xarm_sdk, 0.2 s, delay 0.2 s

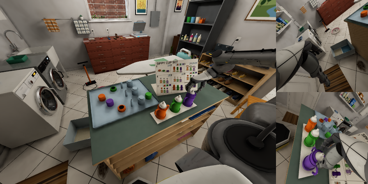R 408 -640 146, 0 1 -100, 54 84 0, 45, tips 14 20 134, 25 81 135, 7 81 135, -11 43 71. L 425 523 251, 0 0 -100, -100 0 0, 104, tips 9 10 133, 25 -112 135, 6 -113 135, -11 -113 131. Base. Head -27 40. Camera 128 -39 578, 68 -35 -64, -45 -89 0
right.set_servo_cartesian([408.4, -639.7, 146.0, 179.8, -0.2, 147.5])
right.set_gripper_position(368)
right.move_thumb(13.6, 20.2, 134.3)
right.move_index(25.2, 81.2, 135.5)
right.move_middle(7.2, 81.3, 135.0)
right.move_ring(-10.5, 43.2, 71.2)
left.set_servo_cartesian([424.6, 523.4, 251.2, 179.9, 0.1, -89.9])
left.set_gripper_position(850)
left.move_thumb(8.8, 9.9, 133.1)
left.move_index(24.9, -112.5, 134.8)
left.move_middle(6.5, -112.6, 135.3)
left.move_ring(-11.4, -113.3, 131.3)
base.move(0.0, 0.0, 0.0)
head.move(-27.0, 40.1)

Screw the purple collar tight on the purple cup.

right.set_servo_cartesian([408.9, -641.3, 131.8, 179.8, -0.3, 147.5])
right.move_thumb(13.5, 20.6, 134.3)
right.move_index(25.2, 81.3, 135.5)
right.move_ring(-10.6, 43.0, 71.2)
left.set_servo_cartesian([424.8, 523.3, 251.0, 179.9, 0.0, -89.9])
